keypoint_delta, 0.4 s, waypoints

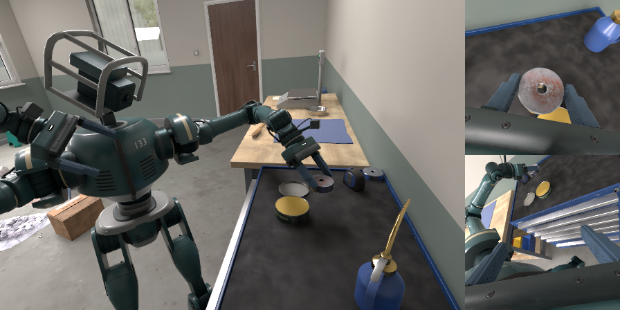R -327 211 539, 81 54 21, -4 41 -91, 110. L 217 384 621, 47 69 -55, -75 -2 -66, 66. Camera 509, -4 42 91, 100 9 0

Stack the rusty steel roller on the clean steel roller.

R499500500 L595481587548499522509498532
